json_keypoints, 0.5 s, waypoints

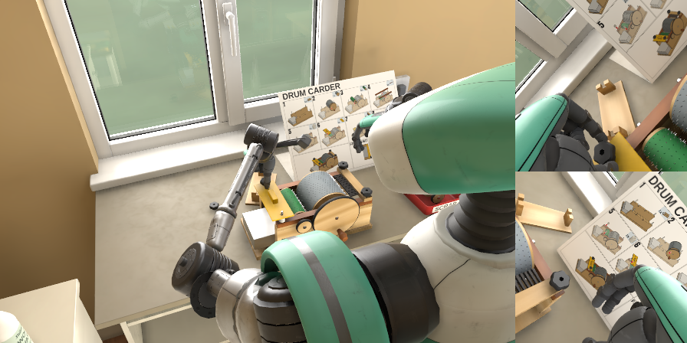R 597 -236 1013, -1 0 -100, 90 44 -1, 36, tips 15 22 125, 24 72 125, 6 73 125, -10 40 66, -21 39 60. L 605 72 991, -1 2 -100, -97 25 1, 12, tips 15 -27 125, 16 -65 126, 7 -44 70, -10 -41 63, -21 -41 56. Base. Camera -215 331 1655, 77 -22 -59, -31 -95 -5
{"right": {"points": [598.2, -236.1, 1133.0, 571.5, -248.2, 1013.3, 621.6, -223.9, 1012.6], "thumb": [15.2, 21.6, 124.7], "index": [23.8, 72.0, 125.2], "middle": [6.3, 72.7, 125.3], "ring": [-9.6, 39.9, 65.9], "little": [-20.9, 38.7, 59.7]}, "left": {"points": [605.8, 69.1, 1111.2, 589.6, 75.6, 991.4, 620.7, 67.5, 991.0], "thumb": [15.1, -27.3, 124.9], "index": [15.7, -64.7, 126.0], "middle": [7.0, -44.4, 70.4], "ring": [-9.8, -40.8, 62.6], "little": [-21.1, -40.7, 56.1]}, "base": [0.0, 0.0, 0.000]}

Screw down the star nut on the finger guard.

{"right": {"points": [598.1, -235.7, 1132.8, 571.3, -247.9, 1013.2, 621.7, -223.5, 1012.5], "thumb": [15.2, 21.7, 124.7], "index": [23.8, 72.3, 125.4], "middle": [6.9, 72.9, 125.5], "ring": [-9.7, 39.8, 65.8], "little": [-20.7, 38.7, 59.8]}, "left": {"points": [606.1, 69.6, 1111.0, 586.5, 77.1, 991.3, 624.3, 67.2, 990.9], "thumb": [13.2, -22.2, 124.9], "index": [17.3, -69.6, 125.9], "middle": [7.0, -44.4, 70.0], "ring": [-9.9, -40.2, 62.4], "little": [-20.7, -40.7, 56.2]}, "base": [-0.1, -0.1, 0.000]}
